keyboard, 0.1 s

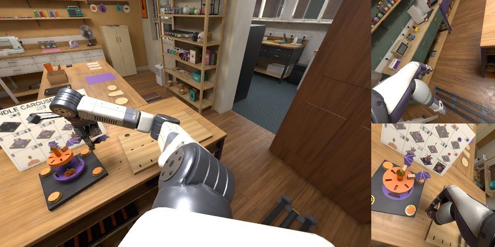R -407 443 444, 14 97 -21, -48 25 84, 0, tips 15 35 124, 16 55 125, 7 45 63, -10 42 56, -22 41 51. L -549 329 -314, 0 100 0, 99 0 -16, 96, tips 15 12 123, 21 -106 124, 4 -106 125, -13 -107 122, -28 -104 102. Base. Head -81 37. Camera 630, 0 61 80, 100 0 0

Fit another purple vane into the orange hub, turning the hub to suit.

R> a17 r2 s5 i3 e4 j3
